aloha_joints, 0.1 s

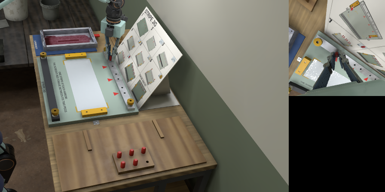R joints -37 67 -25 59 27 60 140, 619 275 65, 0 0 -100, 79 -62 0, 14. Torso joints 428. Base. Camera 241 -1023 943, 32 71 -63, 94 -32 12
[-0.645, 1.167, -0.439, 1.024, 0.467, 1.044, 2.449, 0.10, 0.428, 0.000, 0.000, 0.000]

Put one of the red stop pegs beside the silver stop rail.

[-0.644, 1.171, -0.437, 1.024, 0.468, 1.038, 2.448, 0.00, 0.428, 0.000, 0.000, 0.000]
